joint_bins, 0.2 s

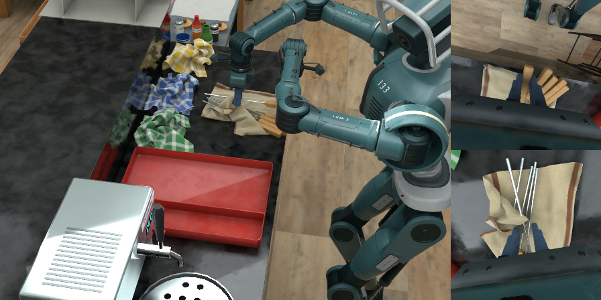R joints 98 28 -100 81 97 -84 -128, 534 -135 48, 2 0 -100, 0 -100 0, 25. L joints 92 -8 -89 83 91 -91 89, 373 -132 47, 1 1 -100, 2 100 1, 16. Torso joints 418. Base. Camera 341 1548 1359, 10 -73 -67, -99 -15 1

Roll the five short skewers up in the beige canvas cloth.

128 128 128 129 128 128 129 42 128 128 128 128 128 128 128 20 128 128 128 128
